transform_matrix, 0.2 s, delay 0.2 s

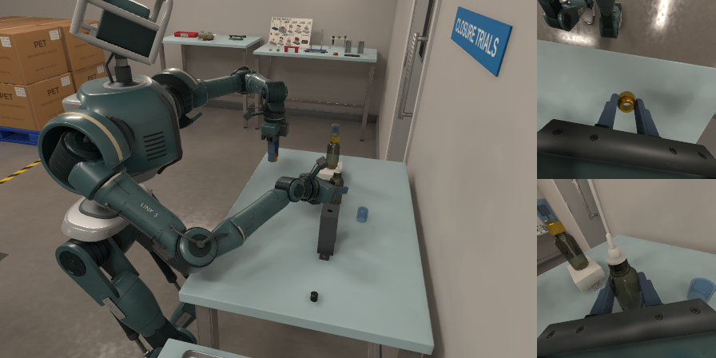R 572 174 903, 56 78 -30, 81 -58 -1, 39. L 352 268 936, 0 1 -100, 8 100 1, 29. Base. Camera 607 -837 1456, -21 86 -47, 97 25 2
right matrix: 0.181 0.811 0.556 0.572 0.238 -0.585 0.776 0.174 0.954 -0.008 -0.299 0.903; gripper: 0.039
left matrix: -0.997 0.078 0.002 0.352 0.078 0.997 0.011 0.268 -0.001 0.011 -1.000 0.936; gripper: 0.029
base: 0.000 0.000 0.000

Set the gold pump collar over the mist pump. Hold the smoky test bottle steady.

right matrix: 0.181 0.811 0.556 0.572 0.237 -0.585 0.776 0.174 0.954 -0.009 -0.298 0.904; gripper: 0.031
left matrix: -0.966 -0.258 -0.009 0.386 -0.258 0.966 0.011 0.251 0.006 0.013 -1.000 1.034; gripper: 0.022
